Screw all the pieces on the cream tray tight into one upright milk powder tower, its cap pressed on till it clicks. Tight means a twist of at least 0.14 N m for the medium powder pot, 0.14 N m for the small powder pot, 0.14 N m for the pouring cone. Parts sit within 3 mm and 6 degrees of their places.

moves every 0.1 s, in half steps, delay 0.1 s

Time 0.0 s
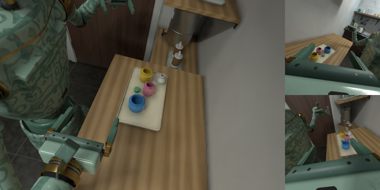C555 R481595296520526594598498480110e432641241 L489593417532513406406495467110e425641471

hold
B496498494
B486492479
B474485462
R491498494 B465481450
B462480445
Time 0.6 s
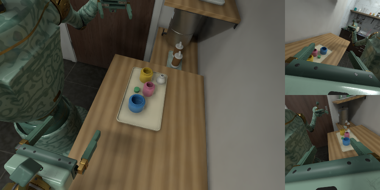C555 R463595283529526592595498470110e409641234 L484593402522513403403495477110e425641463

B465482449
L499500503 B474486461
B486492479
hold
hold
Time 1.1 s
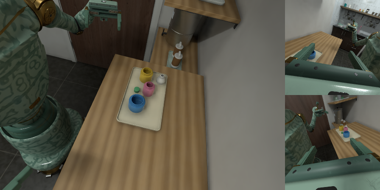C555 R441595271540526588591498459110e382641228 L476593387511513401401495489110e425641454

hold
hold
R509508511 L506504487500498512500
R525520525 L518510472500496526500
R540530539498500501500 L528514454502494541500
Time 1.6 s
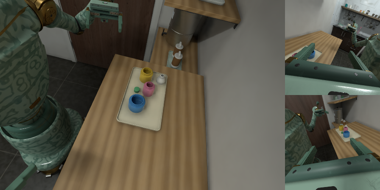C555 R444597273540526588591498459110e383642229 L478595384511514402402485487110e426640455

R554540549 L536518440503490554500
R563548560498500501500e534520533 L543524429503488566500
R569552566497500502500e539522537 L547528424503484573500
R572554566e540518539 L552530428508480577500e569452509
R572554566498500501500e539518540 L556534435512476580500e579440505
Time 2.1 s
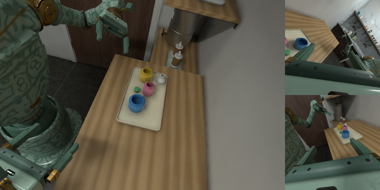C555 R461609290538528588592499460110e392647238 L490602365510525404432431475110e442629458

R571554565498500501500e541514540 L560538453522470581500e579424505
R571556565497500502486e541512543 L563544477534466578500e578420496
R572554563496500500500e542508545 L563546503544462571500e573428485
R574554562e545506545 L563548527552458564473e569442474
R575556560498500501500e546504547 L562550546560454555500
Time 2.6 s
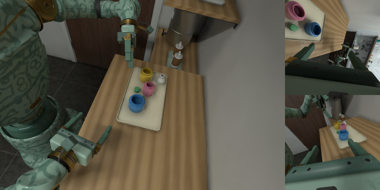C555 R482624308537530588592499462096e404650250 L506615360508563423502422437108e463611455

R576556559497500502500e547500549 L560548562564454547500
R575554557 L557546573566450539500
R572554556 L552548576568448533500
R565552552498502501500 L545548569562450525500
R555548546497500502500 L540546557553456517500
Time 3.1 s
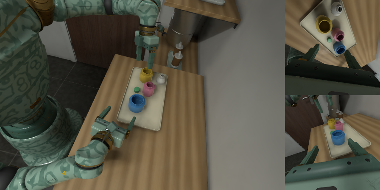C555 R502639324535531588593500463096e417649263 L522629379503597476557479420083e477599444

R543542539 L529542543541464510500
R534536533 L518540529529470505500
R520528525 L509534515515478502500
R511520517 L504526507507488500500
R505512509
